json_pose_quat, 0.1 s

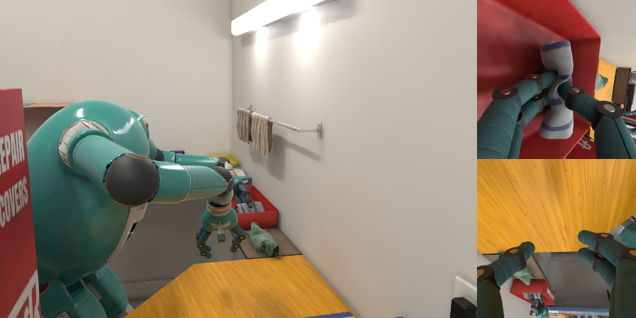R 380 -147 821, -1 45 -89, -99 -15 -7, 50, tips 0 -34 145, 12 33 147, -12 33 147. L 458 463 761, 48 -65 -58, 18 -58 80, 0, tips 0 8 146, 12 -7 147, -12 -6 147. Base. Camera 450 -1302 1276, -2 98 -18, 100 2 0
{"right": {"position": [0.380, -0.147, 0.821], "rotation": [0.175, -0.743, 0.628, 0.152], "gripper": 0.050, "thumb": [0.000, -0.034, 0.145], "index": [0.012, 0.033, 0.147], "middle": [-0.012, 0.033, 0.147]}, "left": {"position": [0.458, 0.463, 0.761], "rotation": [0.417, 0.869, 0.191, 0.187], "gripper": 0.000, "thumb": [0.000, 0.008, 0.146], "index": [0.012, -0.007, 0.147], "middle": [-0.012, -0.006, 0.147]}, "base": [0.000, 0.000, 0.000]}

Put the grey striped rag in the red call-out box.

{"right": {"thumb": [0.000, -0.034, 0.146], "middle": [-0.012, 0.032, 0.147]}, "left": {"position": [0.456, 0.473, 0.752], "rotation": [0.422, 0.866, 0.192, 0.186], "thumb": [0.000, -0.012, 0.136], "index": [0.012, 0.008, 0.140], "middle": [-0.012, 0.010, 0.139]}}
